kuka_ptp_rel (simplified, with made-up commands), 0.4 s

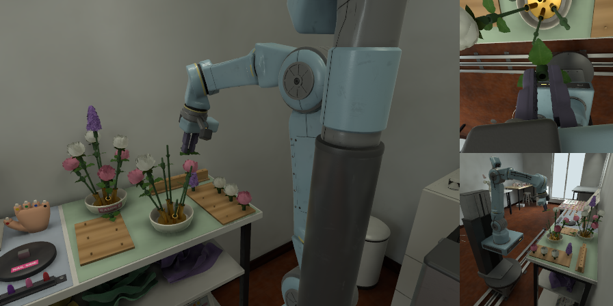R joints -1 3 3 99 -12 78 -25, 483 59 280, 21 18 -96, 9 -98 -16, 13. Torso joints 357. Base. Camera -179 392 534, 76 -55 -35, -59 -81 0

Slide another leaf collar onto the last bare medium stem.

PTP_REL {A1 2.53, A2 3.22, A3 -2.38, A4 0.74, A5 4.37, A6 -4.70, A7 1.41}
GRIP(0.0)
